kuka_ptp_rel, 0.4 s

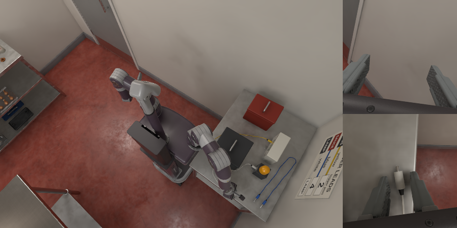R joints 116 16 46 101 -89 -14 -127, -57 -555 19, 10 -37 -92, -98 -21 -1, 34. L joints 102 0 52 126 -71 -75 -161, 203 488 179, 83 50 -25, 56 -78 28, 94. Torso joints 694. Base. Camera -250 -379 1451, 26 31 -91, 60 -79 -10

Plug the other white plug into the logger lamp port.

R: PTP_REL {A1 -0.14, A2 -0.07, A3 0.55, A4 -0.43, A5 0.57, A6 0.08, A7 -0.21}
